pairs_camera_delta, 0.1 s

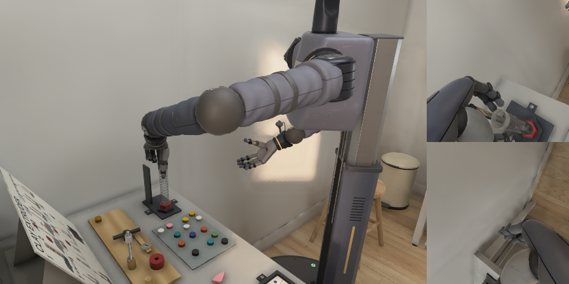R 124 39 1336, -97 -2 -25, -18 78 60, 96, tips 15 -12 123, 21 106 124, 4 106 125, -13 107 122, -28 104 102. L -164 93 1046, 0 93 37, 18 36 -91, 39, tips 15 -20 124, 24 -73 125, 6 -74 125, -10 -41 64, -22 -39 58. Base. Camera 638, 0 -93 -38

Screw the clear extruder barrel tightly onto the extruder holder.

R: position x=+0 y=+0 z=+1 thumb thumb_x=+0 thumb_y=+0 thumb_z=+0 | L: position x=+0 y=-1 z=+0 rotation rx=+0.2 ry=-12.2 rz=-4.8 grip=-1 thumb thumb_x=+0 thumb_y=+0 thumb_z=+0 index index_x=+0 index_y=+0 index_z=+0 middle middle_x=+0 middle_y=+0 middle_z=+0 ring ring_x=+0 ring_y=+0 ring_z=+1 little little_x=+1 little_y=+0 little_z=+2 | base forward=+0 left=+0 turn_left=+0.0
